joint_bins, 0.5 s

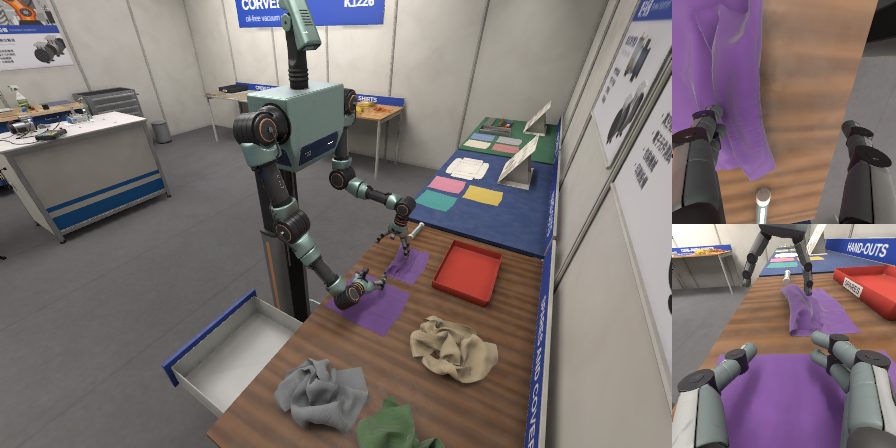R joints 10 -3 36 75 -76 -42, 365 15 850, 0 95 -31, 100 0 0, 60, tips 0 -39 146, 12 37 146, -12 37 146. L joints -4 -2 88 -2 -94 0, 354 222 858, -17 0 -99, -99 0 17, 126, tips 0 75 145, 12 -75 147, -12 -74 147. Torso joints 923. Base. Camera 744 -845 1716, -46 70 -55, 84 54 -2

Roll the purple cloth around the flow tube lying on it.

129 128 127 128 128 128 122 128 128 128 128 128 128 128 128 128 108 128 151 128 139 127 255 128 128 128 128 128 128 128 128 128 128 128 128 128
